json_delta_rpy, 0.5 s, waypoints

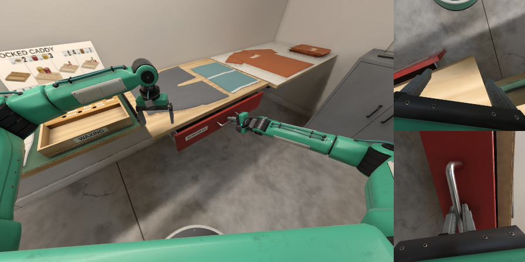R 736 -246 59, 75 50 -42, 35 23 91, 12. L 578 136 210, 0 0 -100, 0 100 0, 110. Base. Camera 135 -6 589, 70 -4 -71, -6 -100 0

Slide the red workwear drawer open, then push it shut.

{"right": {"position": {"x": 29.9, "y": 18.6, "z": -0.2}, "rotation": {"roll": 0.0, "pitch": -0.1, "yaw": -0.3}, "grip": 0.00}, "left": {"position": {"x": 0.2, "y": -0.1, "z": -0.2}, "rotation": {"roll": -0.1, "pitch": 0.0, "yaw": 0.0}}, "base": {"forward": -0.1, "left": -0.1, "turn_left": 0.0}}
